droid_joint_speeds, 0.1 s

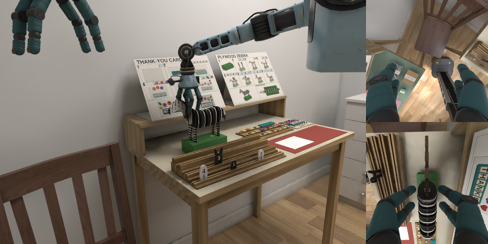R joints 83 43 -99 68 -89 75 -125, 568 -303 206, -1 0 -100, 86 -50 0, 42, tips 19 -29 131, 19 29 132, -19 33 131, -19 -33 131. L joints 120 57 -107 89 -74 99 -59, 497 320 447, 0 0 -100, 0 -100 0, 112, tips 19 66 131, 19 -66 131, -19 -66 131, -19 66 131. Torso joints 848. Base. Camera 107 634 427, 45 -85 -26, -89 -45 -4

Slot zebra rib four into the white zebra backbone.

[0.05, 0.02, 0.01, 0.04, 0.01, 0.05, 0.01, 0.59, 0.000, 0.000, 0.000, 0.000, 0.005, -0.010, 0.000, 0.000, 0.000, 0.000, 0.000, 0.000, 0.00, 0.00, 0.00, 0.00, 0.00, 0.00, 0.00, 0.00, 0.000, 0.000, 0.000, 0.000, 0.000, 0.000, 0.000, 0.000, 0.000, 0.000, 0.000, 0.000, 0.000, 0.000, 0.000, 0.00]
